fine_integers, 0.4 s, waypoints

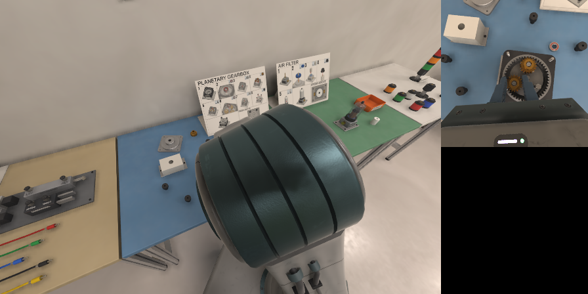R 340 359 112, 23 43 -87, 88 -47 0, 30. Base. Head 26 50. Camera -7 184 689, 58 28 -77, 44 -90 0
33955,35903,11247,-24118,-14430,-6348,2960,0,0,0,4517,8727

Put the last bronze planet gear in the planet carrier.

36575,39433,14613,-24282,-14166,-6490,4453,0,-1,-3,4509,8722
